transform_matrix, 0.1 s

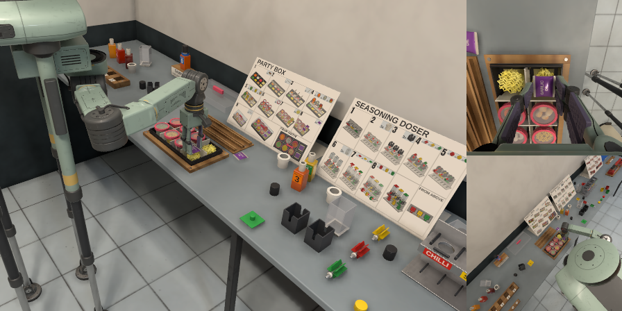R 519 -198 66, 0 0 -100, -98 -20 0, 40. Base. Camera 18 -1269 819, 44 71 -55, 87 -49 7
matrix: 0.202 -0.979 0.001 0.519 -0.979 -0.202 -0.004 -0.198 0.004 0.000 -1.000 0.066; gripper: 0.040
base: 0.000 0.000 0.000

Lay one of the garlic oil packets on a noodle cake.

matrix: 0.202 -0.979 0.001 0.519 -0.979 -0.202 -0.004 -0.198 0.004 0.000 -1.000 0.064; gripper: 0.037
